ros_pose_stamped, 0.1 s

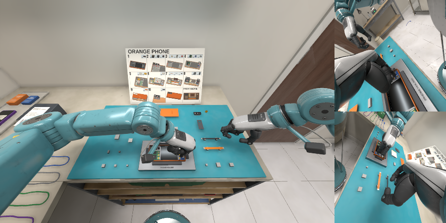R 385 -243 96, 0 0 -100, 41 91 0, 14, tips 18 27 106, 18 67 108, 6 43 74. L 352 -55 46, 0 -1 -100, -5 100 -1, 0, tips 21 -44 80, 18 -46 124, 6 -43 75. Base. Head 0 46. Camera 167 0 467, 70 0 -72, 0 -100 0
right_pose: {position: {x: 0.3851, y: -0.2435, z: 0.0959}, orientation: {x: -0.209, y: -0.978, z: 0.000, w: 0.000}}
right_gripper: {position: 0.0136}
right_thumb: {thumb_x: 0.0177, thumb_y: 0.0266, thumb_z: 0.1064}
right_index: {index_x: 0.0178, index_y: 0.0670, index_z: 0.1081}
right_middle: {middle_x: 0.0065, middle_y: 0.0434, middle_z: 0.0737}
left_pose: {position: {x: 0.3515, y: -0.0547, z: 0.0460}, orientation: {x: 0.027, y: -1.000, z: 0.005, w: 0.002}}
left_gripper: {position: 0.0000}
left_thumb: {thumb_x: 0.0208, thumb_y: -0.0441, thumb_z: 0.0802}
left_index: {index_x: 0.0177, index_y: -0.0459, index_z: 0.1239}
left_middle: {middle_x: 0.0063, middle_y: -0.0434, middle_z: 0.0746}
base: {forward: 0.0000, left: 0.0000, turn_left: 0.000}
head: {pan: 0.000, tilt: 0.800}

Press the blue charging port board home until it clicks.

right_pose: {position: {x: 0.3854, y: -0.2434, z: 0.0959}, orientation: {x: -0.209, y: -0.978, z: 0.000, w: 0.000}}
right_gripper: {position: 0.0140}
right_thumb: {thumb_x: 0.0177, thumb_y: 0.0267, thumb_z: 0.1064}
right_index: {index_x: 0.0178, index_y: 0.0662, index_z: 0.1081}
right_middle: {middle_x: 0.0065, middle_y: 0.0435, middle_z: 0.0733}
left_pose: {position: {x: 0.3525, y: -0.0535, z: 0.0381}, orientation: {x: 0.027, y: -1.000, z: 0.001, w: 0.003}}
left_thumb: {thumb_x: 0.0215, thumb_y: -0.0440, thumb_z: 0.0801}
left_index: {index_x: 0.0167, index_y: -0.0494, index_z: 0.1247}
left_middle: {middle_x: 0.0066, middle_y: -0.0433, middle_z: 0.0752}
